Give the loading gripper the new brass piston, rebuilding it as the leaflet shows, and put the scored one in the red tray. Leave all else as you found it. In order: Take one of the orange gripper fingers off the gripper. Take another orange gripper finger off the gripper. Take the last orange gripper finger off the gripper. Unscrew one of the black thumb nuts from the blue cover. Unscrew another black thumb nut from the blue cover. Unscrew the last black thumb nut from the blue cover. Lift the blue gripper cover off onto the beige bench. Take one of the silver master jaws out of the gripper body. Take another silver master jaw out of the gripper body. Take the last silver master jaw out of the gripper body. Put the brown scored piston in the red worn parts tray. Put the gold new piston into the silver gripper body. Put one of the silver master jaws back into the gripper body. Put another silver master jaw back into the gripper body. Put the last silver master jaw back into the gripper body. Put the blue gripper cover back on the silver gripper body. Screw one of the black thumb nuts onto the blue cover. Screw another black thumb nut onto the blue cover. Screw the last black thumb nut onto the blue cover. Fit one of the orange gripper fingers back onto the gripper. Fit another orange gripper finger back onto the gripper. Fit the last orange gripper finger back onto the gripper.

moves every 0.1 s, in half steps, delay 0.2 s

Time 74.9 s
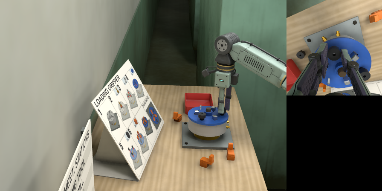C524 R575665599500600499457500410026e642635549

R503500501500390500500e526456509
R503500501500384500500
R501500502500384500500e512480505
R501500502500384500500e502500499
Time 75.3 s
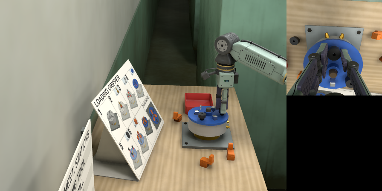C524 R575665599501600500507500400026e645629550

R501500502500384500500e502498499
R501498502498384501500e502498499
R501498502498382501500e502498499
R501498502500382500500e500502500
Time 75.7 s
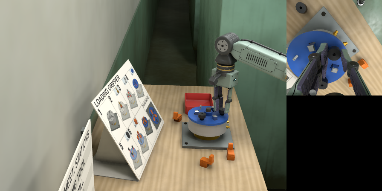C524 R575665599501600501577500436026e647626551

R501498502500384500500e500500500
R501498502500384500500e500500500
R501498502500384500500e500500500
R501498502498384501500e503494501
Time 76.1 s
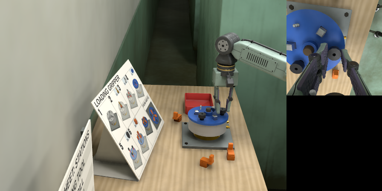C524 R575665599500600501600500504026e647626551

R501498502498384501500e500500500
R501498502499384503500e500500500
R501498502499382503500e500500500
R500498500499384503500e500500500
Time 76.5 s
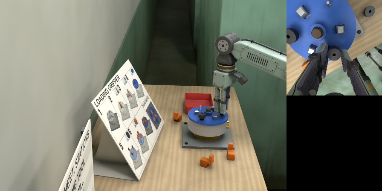C524 R575665599500600500557500582026e648626551

R500498500500384500500e501496502
R500498500500384500500e498500501
R500498500498384501500e499496503
R500498500498386501500e496500501
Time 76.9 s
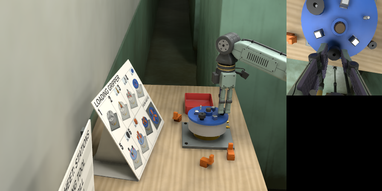C524 R575665599500600500478500598026e648626551

R500496500498386501500e496500501
R500496500500386500500e499496503
R500496500500386500500e499496503
R500496500500386500500e499496503
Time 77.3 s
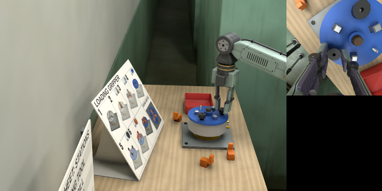C524 R575665599500600500419500559026e647626551

R500496500498384501500e498500501
R500496500498394501500e496500501
R500496500500432500500
R501496502500472500500
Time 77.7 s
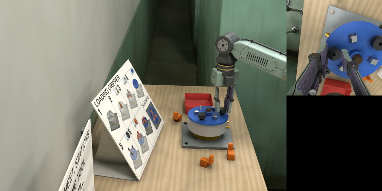C524 R575665599500600500404500471026e647626551

hold
hold
R502496499500500500515
R502496499500500500508
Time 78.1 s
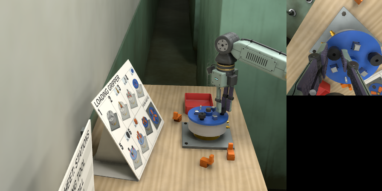C524 R575665599500600500418500443026e647626551

hold
hold
R498502501500508500500
R500500500500546500500
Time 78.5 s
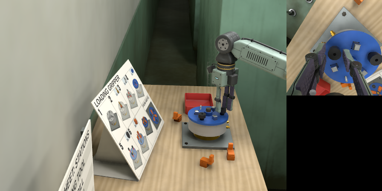C524 R575664599500600500418500443034e647626551

R500500500500588500500e482534491
R500502500500610500500e490520495
R500502500500614500500e495512497
R500500500500616500500e500502500
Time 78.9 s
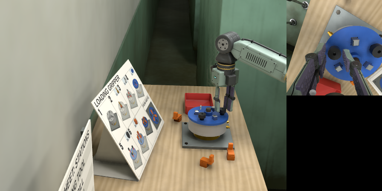C524 R575664599500600500408500462034e645629550

R500500500500614500500e501496502
R500500500499614498500e498500501
R500500500499614498500e498500501
R500500500502616499500e497506499
